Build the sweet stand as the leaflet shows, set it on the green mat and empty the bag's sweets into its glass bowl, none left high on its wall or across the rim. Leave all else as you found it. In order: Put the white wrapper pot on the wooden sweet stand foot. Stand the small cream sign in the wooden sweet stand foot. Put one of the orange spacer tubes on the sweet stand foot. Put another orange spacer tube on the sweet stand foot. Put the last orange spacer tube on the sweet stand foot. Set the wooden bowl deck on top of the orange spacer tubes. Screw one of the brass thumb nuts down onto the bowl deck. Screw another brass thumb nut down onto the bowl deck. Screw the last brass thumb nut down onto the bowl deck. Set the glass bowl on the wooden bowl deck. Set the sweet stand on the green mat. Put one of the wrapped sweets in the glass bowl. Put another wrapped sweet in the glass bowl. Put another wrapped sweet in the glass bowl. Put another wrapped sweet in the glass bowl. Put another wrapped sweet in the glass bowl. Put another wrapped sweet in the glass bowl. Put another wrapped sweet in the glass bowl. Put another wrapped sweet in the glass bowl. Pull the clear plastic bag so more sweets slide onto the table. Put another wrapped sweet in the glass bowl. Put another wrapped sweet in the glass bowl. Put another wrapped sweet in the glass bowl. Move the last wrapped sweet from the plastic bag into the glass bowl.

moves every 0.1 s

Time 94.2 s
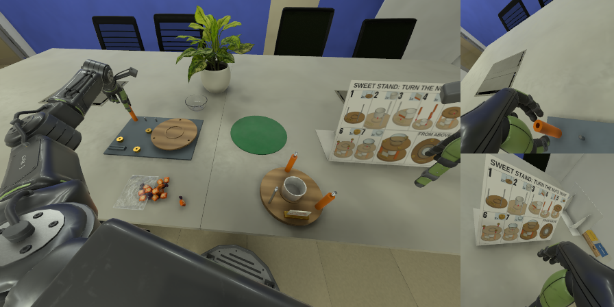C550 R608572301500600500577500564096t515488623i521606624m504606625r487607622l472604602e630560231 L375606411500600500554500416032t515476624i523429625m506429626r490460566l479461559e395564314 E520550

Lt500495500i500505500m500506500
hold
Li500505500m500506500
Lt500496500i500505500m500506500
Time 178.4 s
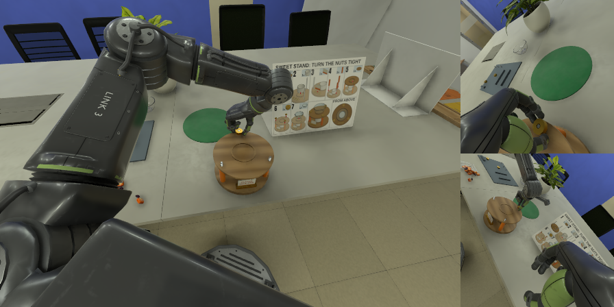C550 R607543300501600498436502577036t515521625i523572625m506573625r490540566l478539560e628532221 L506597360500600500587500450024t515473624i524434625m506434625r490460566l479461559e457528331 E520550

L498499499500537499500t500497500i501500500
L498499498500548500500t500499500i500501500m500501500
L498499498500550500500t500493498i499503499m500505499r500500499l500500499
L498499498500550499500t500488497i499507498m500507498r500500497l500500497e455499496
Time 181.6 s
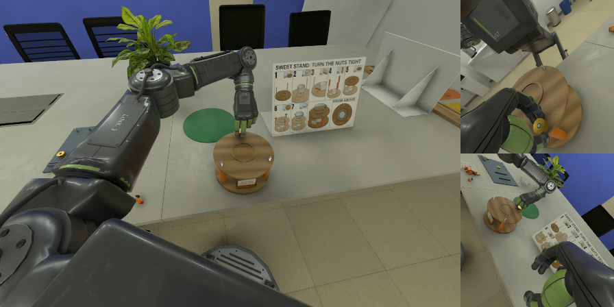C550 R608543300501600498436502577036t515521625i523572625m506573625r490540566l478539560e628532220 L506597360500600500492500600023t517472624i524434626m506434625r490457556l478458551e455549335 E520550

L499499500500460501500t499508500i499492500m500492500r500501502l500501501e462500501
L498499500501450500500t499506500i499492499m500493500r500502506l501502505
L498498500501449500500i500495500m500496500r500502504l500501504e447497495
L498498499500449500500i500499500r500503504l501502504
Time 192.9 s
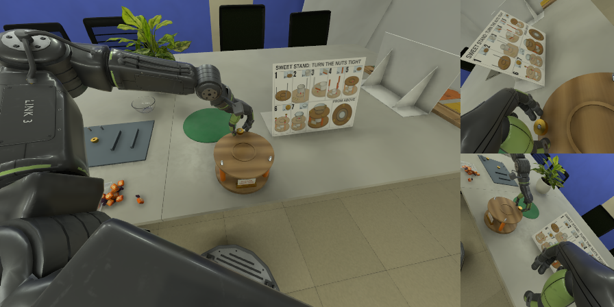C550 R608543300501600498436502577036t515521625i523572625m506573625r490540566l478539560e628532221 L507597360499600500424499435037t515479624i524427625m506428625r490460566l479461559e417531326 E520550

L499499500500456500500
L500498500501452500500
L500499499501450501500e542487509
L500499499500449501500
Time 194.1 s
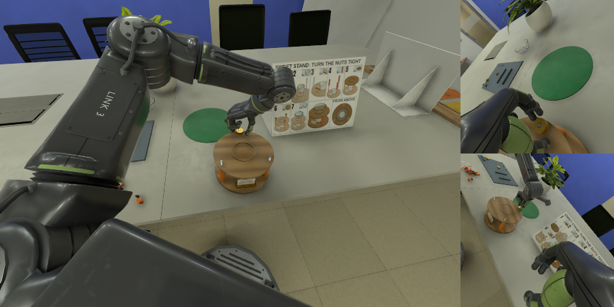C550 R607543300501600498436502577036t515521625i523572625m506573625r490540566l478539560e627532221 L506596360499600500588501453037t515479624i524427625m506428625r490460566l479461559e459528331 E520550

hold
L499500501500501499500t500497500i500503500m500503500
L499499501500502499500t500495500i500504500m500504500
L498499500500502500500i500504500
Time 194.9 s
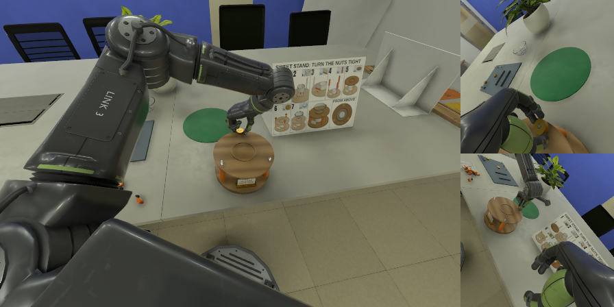C550 R607543300501600498436502577036t515521625i523572625m506573625r490540566l478539560e628532221 L506596361499600500586500449023t515472624i524434625m506434625r490460566l479461559e458528331 E520550

L498499499500517500500t500496500i500499500m500499500
L498499499500521499500t500499500i500501500m501500500
L499499499500522499500t500490497i499505498m500504498r500500499l500500499e485493499
L498499499500521500500t501481493i498511497m500510496r500500497l500500497
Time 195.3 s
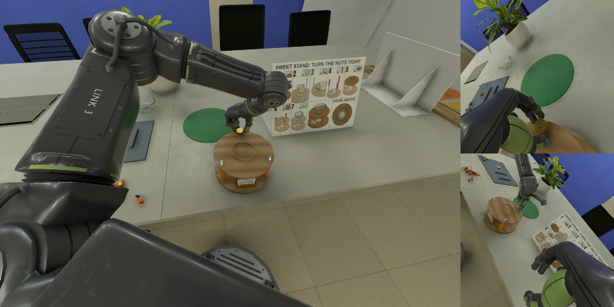C550 R607543300501600498436502577036t515521625i523572625m506573625r490540566l478539560e627532221 L506597360500600500571500430022t516471625i524434625m506434625r490460566l479461559e453526331 E520550

L498499499500521500500t502475490i498513496m499513495l501500497
L498498499500521499500t501476491i498513496r500500497
L498498499500521499500t499476491i498514496r500500497l501499498
L498498499500521500500l500500498
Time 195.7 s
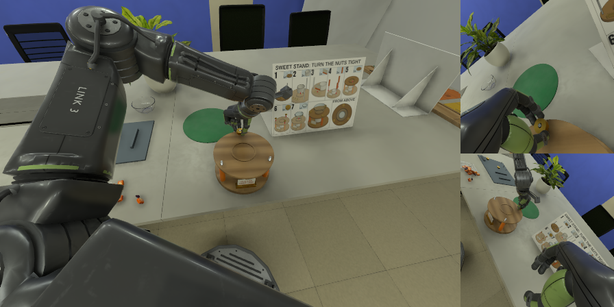C550 R607543300501600498436502577036t515521625i523572625m506573625r490540566l478539560e628532220 L506597360500600500542500409018t519469624i523435625m505437624r490460562l479460556e445525330 E520550

L499498499500521500500r500500497l500500498
L499499499500495500500t497476491r500500497l500500498
hold
Lt497476491r500499497l500499498
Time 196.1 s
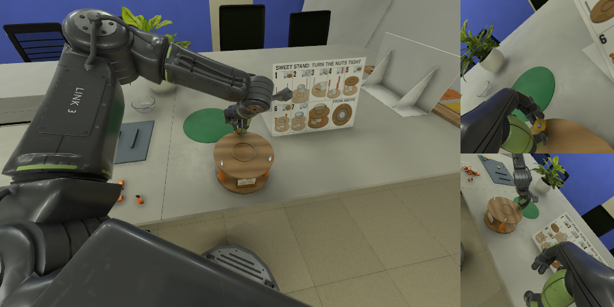C550 R608543300501600498436502577036t515521625i523572625m506573625r490540566l478539560e628532220 L506597360499600500539500408018t516469624i523435625m505437625r490460559l479460553e444526330 E520550

hold
hold
Lt499484495i499509497m500507497
Lt500496499i500502499m500502499r500500501
Lt500502500i500498500m500499500l500500501
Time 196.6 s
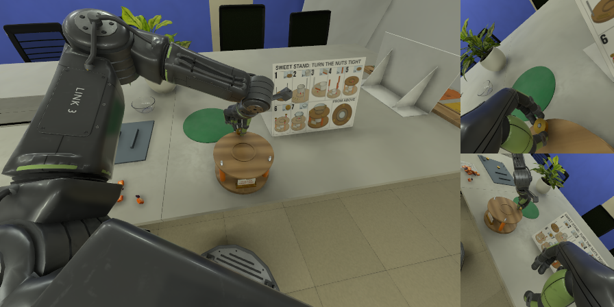C550 R608543300501600498436502577036t515521625i523572625m506573625r490540566l478539560e628532220 L506597360499600500539500408019t516469624i524435625m505436625r491459557l479459552e444526330 E520550

Lt500504500i500497500m500497500
Lt499507500i500494500m500494500r500500501l500501501
Lt499508500i500493500m501492500r500500503l500500502
Li500496500r500500504l500500503
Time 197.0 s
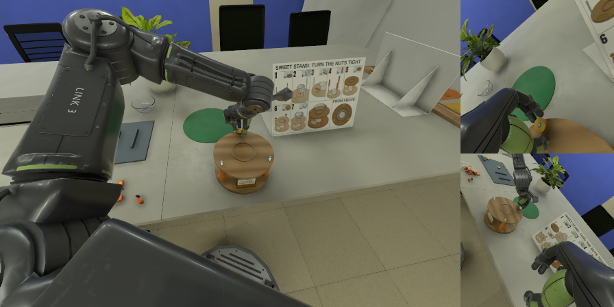C550 R608543300501600498436502577036t515521625i523572625m506573625r490540566l478539560e628532221 L506597360499600500539500408032t516476624i524429625m505430625r491459559l478460553e444526331 E520550

Lm501498500l500500503
L499499500500499499500t500501500l500500503
L499499500500496499500r499500502
L499498500500495499500l500500502
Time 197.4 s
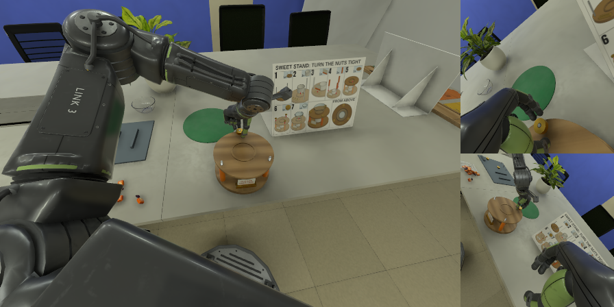C550 R608543300501600498436502577036t515521625i523572625m506573625r490540566l478539560e628532221 L506597360500600500541500409037t515479624i524427625m506428625r490459562l478460557e444526331 E520550

Lr500500502
Lr500500502
Lr500500502l501501501
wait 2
L499499500500499500500t500499500i500502500m500502500l500501501
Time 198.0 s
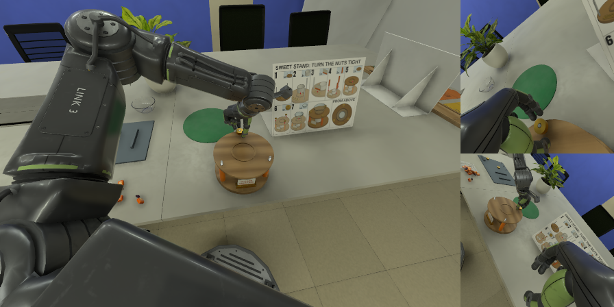C550 R608543300501600498436502577036t515521625i523572625m506573625r490540566l478539560e628532221 L506597360500600500544500410036t515479624i524427625m506428625r490460566l479461559e445526331 E520550

Lt500496500i500505500m500504500
L499500500m500504500
L499500500500501500500i500505500m500504500
L499499500500507500500t500497500i500505500m500504500e496497499
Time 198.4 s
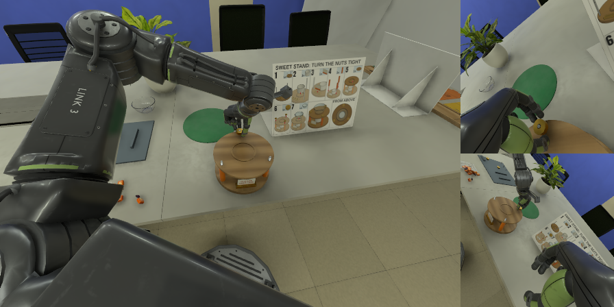C550 R608543300501600498436502577036t515521625i523572625m506573625r490540566l478539560e628532221 L506597361500600500544500410028t515475624i524432625m506432625r490459566l478461560e445526331 E520550

L499499499500512499500i500505500m500504500
L499498499501515499500t500497500i500505500m500504500
L499499499501514500500t500497500i500501500m500499500
L499499499500509500500t500497501
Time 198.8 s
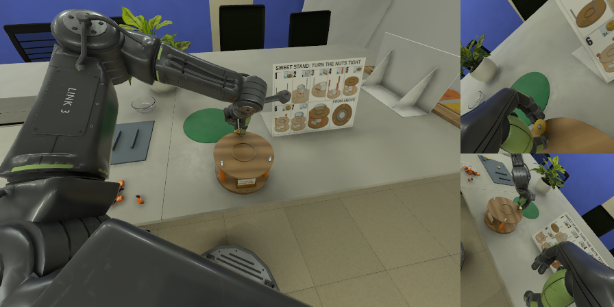C550 R608544300501600498436502577036t515521625i523572625m506573625r490540566l478539560e628532220 L506597360500600500524500403023t516473624i524435626m506434625r490459566l478461560e440526330 E520550

Lt500495499i499505499m500503499
Lt501482494i498513496m500511496r500500498l501499498
Lt503470487i497519493m499518493r500500497
L499499500500501500500t504466485i497520492m499518492l501499497
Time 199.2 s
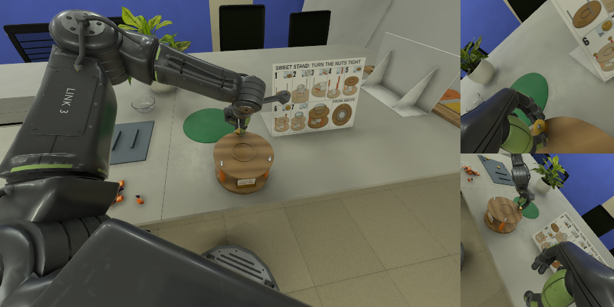C550 R608544300501600498436502577036t515521625i523572625m506573625r490540566l478539560e628532220 L506597360500600500522500403018t516470624i524438625m506436625r490459564l479460558e439526330 E520550

L499498499500507500500t503466485i497520492m499518492r500500497l501500497
L498498499500514499500i497519493r500500497
L498498499500517499500l500500498
L499498500500517499500t500467485r500500497l500500498e485500497
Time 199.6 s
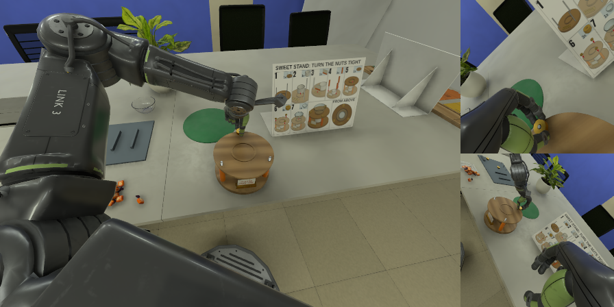C550 R608544300501600498436502577036t515521625i523572625m506573625r490540566l478539560e628532220 L506597360500600500503500400017t519470624i525438625m506437625r490460561l479460555e435527330 E520550

L499498499500511500500
L500498499r500499497l500499498
hold
hold
Lt498467485i496520492r500499498l500499498
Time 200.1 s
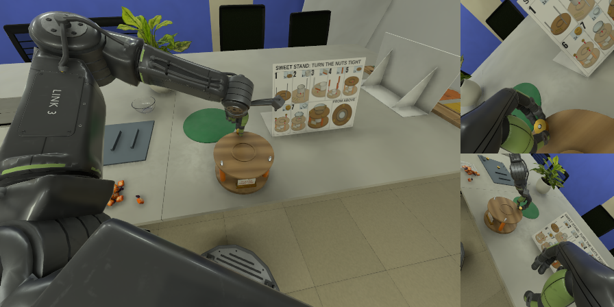C550 R608543300501600498436502577036t515521625i523572625m506573625r490540566l478539560e628532220 L506597360500600500497500400017t519470624i525438626m506437625r490459558l478459553e433526329 E520550

hold
L499498499500504499500
L499498499500511499500t497467485r499498499
L499498500500515500500
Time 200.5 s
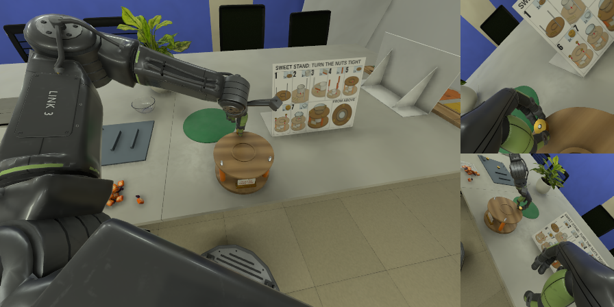C550 R608544300501600498436502577036t515521625i523572625m506573625r490540566l478539560e628532220 L506597360500600500487500401017t519470624i525438626m506438625r490457556l478458551e430527329 E520550

L499498499500517500500
L499498499500513499500
L499498500500507499500t496467485
hold
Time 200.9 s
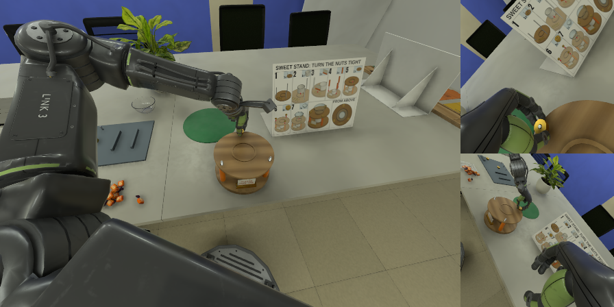C550 R608543300501600498436502577036t515521625i523572625m506573625r490540566l478539560e628532220 L507597360501600500472500404017t519470624i525438626m506438625r490457556l478458551e426529328 E520550

Lt495466484m500515493
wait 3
Lt494466484
L499497499
hold
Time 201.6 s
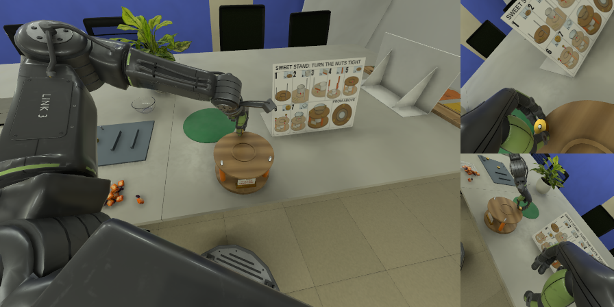C550 R608544300501600498436502577036t515521625i523572625m506573625r490540566l478539560e628532220 L506597360501600500473500404017t518470624i525438626m506438625r490457556l478458551e426529328 E520550

hold
hold
Lt494467484e497513503
Le493528506
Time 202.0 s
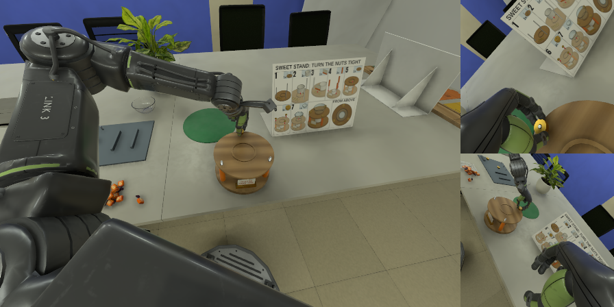C550 R608544300501600498436502577036t515521625i523572625m506573625r490540566l478539560e628532220 L507597360501600500473500404017t517470624i525438626m506437625r490457556l478458551e425531329 E520550

Le492534506
Le494534505
Le495534504
L499497500e497533503
